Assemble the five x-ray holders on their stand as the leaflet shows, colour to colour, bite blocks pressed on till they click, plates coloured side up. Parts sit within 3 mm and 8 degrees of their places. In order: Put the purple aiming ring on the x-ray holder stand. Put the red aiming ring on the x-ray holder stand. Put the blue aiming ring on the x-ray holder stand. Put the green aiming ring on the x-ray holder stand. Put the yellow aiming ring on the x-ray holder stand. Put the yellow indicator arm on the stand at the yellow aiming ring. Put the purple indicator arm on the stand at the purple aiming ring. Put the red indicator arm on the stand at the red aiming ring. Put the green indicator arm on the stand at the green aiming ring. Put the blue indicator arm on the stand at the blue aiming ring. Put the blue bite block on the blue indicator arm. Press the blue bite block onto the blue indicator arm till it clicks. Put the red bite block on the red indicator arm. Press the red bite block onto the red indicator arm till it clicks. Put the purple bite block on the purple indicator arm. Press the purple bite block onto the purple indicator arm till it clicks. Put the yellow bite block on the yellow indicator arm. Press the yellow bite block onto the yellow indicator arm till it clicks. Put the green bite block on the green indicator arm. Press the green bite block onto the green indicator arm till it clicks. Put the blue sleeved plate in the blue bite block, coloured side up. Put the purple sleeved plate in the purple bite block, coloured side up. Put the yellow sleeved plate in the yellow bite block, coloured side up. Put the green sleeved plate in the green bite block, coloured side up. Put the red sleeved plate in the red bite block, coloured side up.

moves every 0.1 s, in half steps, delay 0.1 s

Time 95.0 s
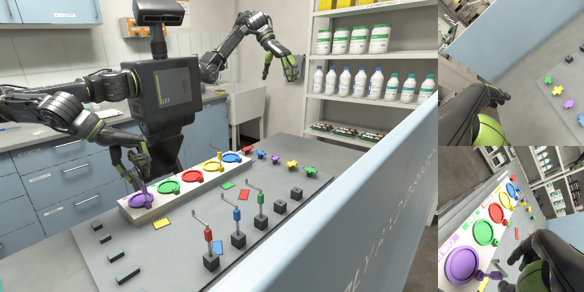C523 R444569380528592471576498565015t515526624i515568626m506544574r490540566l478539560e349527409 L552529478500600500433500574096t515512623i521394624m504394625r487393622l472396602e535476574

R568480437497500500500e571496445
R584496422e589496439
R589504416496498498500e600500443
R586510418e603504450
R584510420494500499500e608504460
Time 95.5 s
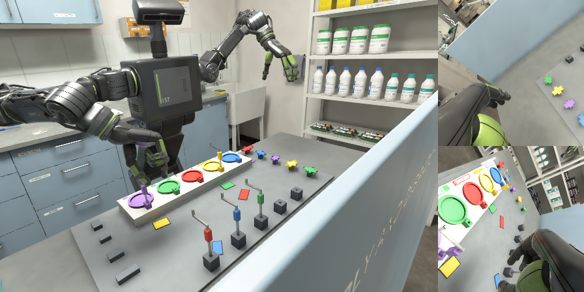C523 R464567362529591470575498566015t515526624i515568626m506544574r490540566l479539560e373527394 L552529478500600500433500574096t515512623i521394624m504394625r487393622l472396602e535475574

R580510423494500499500e611504467
R575512430e610506478
R560512443496500498500e596508487
R542514460496500498500e571506493
R522512476
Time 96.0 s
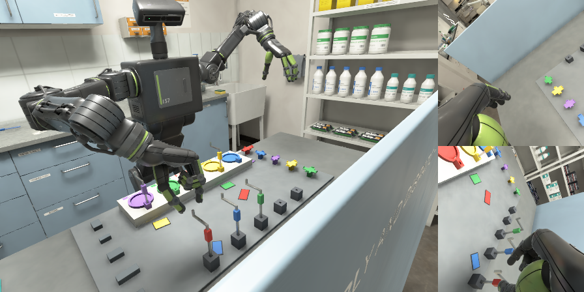C523 R483570343529590469575499566015t515526624i515568626m506544574r490540566l478539560e399528389 L552529478500600500433500574096t515512623i521394624m504394625r487393622l472396602e535475574

R508506491
R500498500497500500500
hold
hold
hold
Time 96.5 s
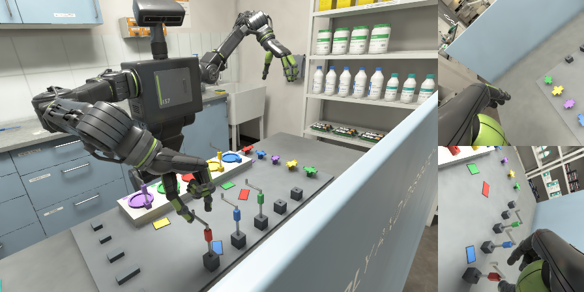C523 R485572341530590467575500566015t515526624i515568626m506544574r490540566l479539560e401528389 L552529478500600500433500574096t515512623i521394624m504394625r487393622l472396602e534476574

R505512496501500502500
R511526491502498503500
R515530491
R513526490
R507524492
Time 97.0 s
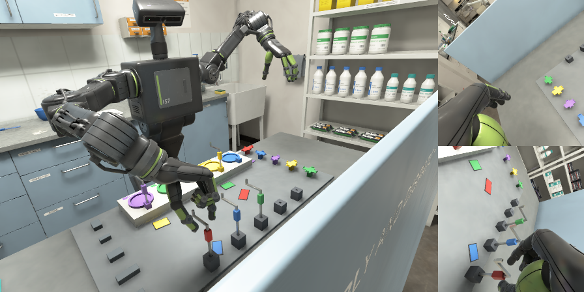C523 R488577339528591469574500567015t515526624i515568626m506544574r490540566l478539560e409531390 L552529478500600500433500574096t515512623i521394624m504394625r487393622l472396602e534476574

R504518495
R503514498
R502510499
hold
R501498502
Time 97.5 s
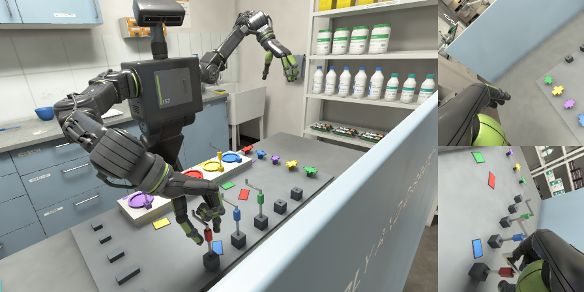C523 R489582337528591469574500567015t515526624i515568626m506544574r490540566l478539560e412533390 L552529478500600500433500574096t515512623i521394624m504394625r487393622l472396602e534476574

hold
hold
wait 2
Rt500504500i500494500
hold
Rt500504501i500494500
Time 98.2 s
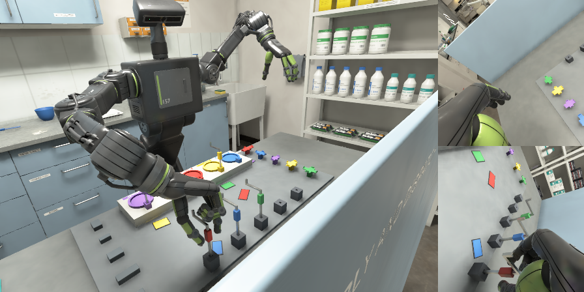C523 R489582337528591468574500567011t515528624i515565626m506544574r490540566l479539560e412533390 L552529478500600500433500574096t515512623i521394624m504394625r487393622l472396602e534476574

Rt500503500i501494500
Rt500504500i501494500
Rt500505500i501494500
Rt500505500i501494500
Rt500503499i500495498
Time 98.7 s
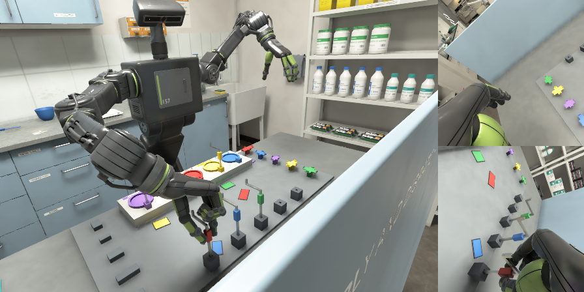C523 R489582337528591468574500567003t515533625i516557626m506544574r490540566l478539560e412533390 L552529478500600500433500574096t515512623i521394624m504394625r487393622l472396602e534476574

Rt501508497i501490496m500500498r500501498l500500498
Rt502514495i503486494m500500497r500500497l501500497
Rt502515495m500500497r500500497
Rt502515495i503485494m500500497r500500497l501501497
Rm500500497r500500497
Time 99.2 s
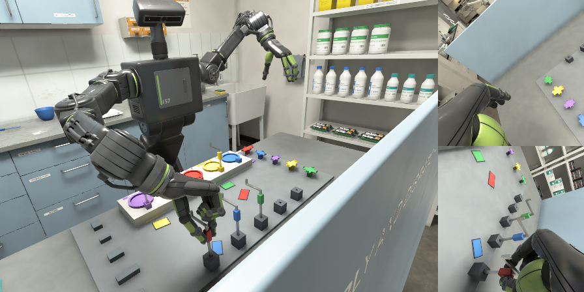C523 R489582337528591468574500567001t515534624i518555626m506544571r490540563l479539557e412533390 L552529478500600500433500574096t515512623i521394624m504394625r487393622l472396602e534476574

R497498502i501485494m500500497r500500497l500500498
Rm500500497r500500497l500500498
R497496502
R501492502m500500497r500501497l500501498
R503480500
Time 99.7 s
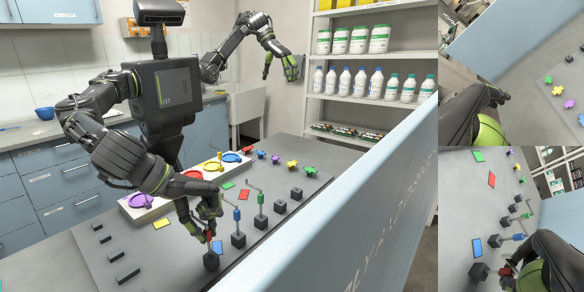C523 R489582337528591468574500567001t515534624i516555626m506544567r491540559l479540553e412533390 L552529478500600500433500574096t515512623i521394624m504394625r487393622l472396602e534476574

R501462502m500500497l500501498
R499450508m500501498r499501499
R497448515
R494452535
R489464564r500502499l500501500e432480497 Le500498497
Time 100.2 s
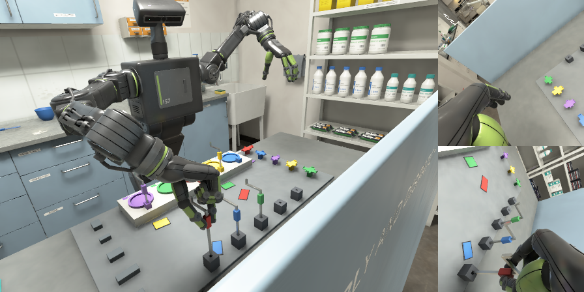C523 R490572339528590468574500567001t515534624i516555626m506545563r490542557l478541551e407528389 L552529478500600500433500574096t515512623i521394624m504394625r487393622l472396602e534476574

R483472586501500502500e420480498
R481480606e415488505
R482484620e419492510
R482486627e429492512
R482490630e441490512
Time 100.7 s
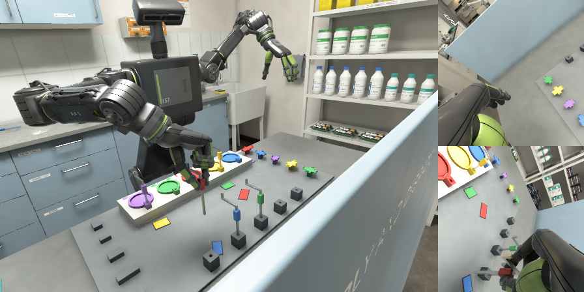C523 R485566365528591468575501567001t515534624i516555626m506545563r490543556l478542551e386524391 L552529478500600500433500574096t515512623i521394624m504394625r487393622l472396602e535475574

R480492632e451492512
R479492627e463492511
R482498617e469490509
R484500606
R488504583
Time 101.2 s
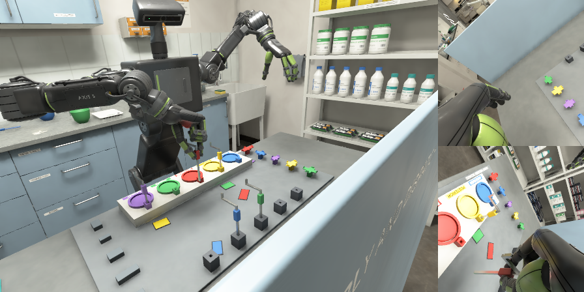C523 R480564398528591468574500567001t515534624i516555626m506545563r490543556l478542551e376522393 L552529478500600500433500574096t515512623i521394624m504394625r487393622l472396602e535475574

R491504557
R495502529
R496500511
hold
hold
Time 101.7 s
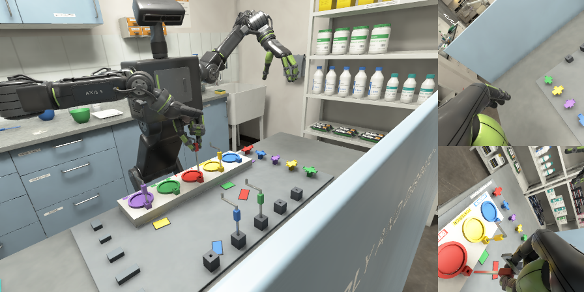C523 R479565408528591469574500567001t515534624i516555626m506545563r490543556l478542551e375522394 L552529478500600500433500574096t515512623i521394624m504394625r487393622l472396602e535475574

hold
R500500500
R500504500503502500500
R501508502
R501508502501502502500
R500508500501502502500
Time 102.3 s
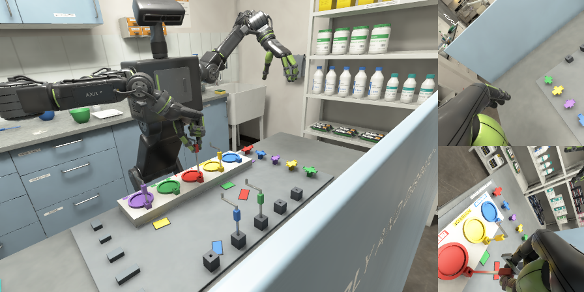C523 R479567408527591470575500566001t515534624i516555626m506545563r490543556l478542551e376522393 L552529478500600500433500574096t515512623i521394624m504394625r487393622l472396602e535475574

R500508500
R498508501
R500508503500502500500
R498510501
R498508501
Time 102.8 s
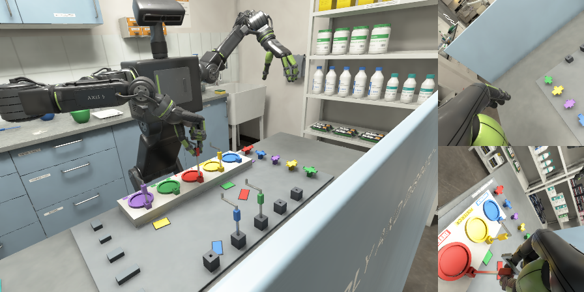C523 R479570408526592470576500565001t515534624i516555626m506545563r490543556l478542551e376523393 L552529478500600500433500574096t515512623i521394624m504394625r487393622l472396602e535475574

R498508501
R498508501
R497510502
R497510502
R500510503
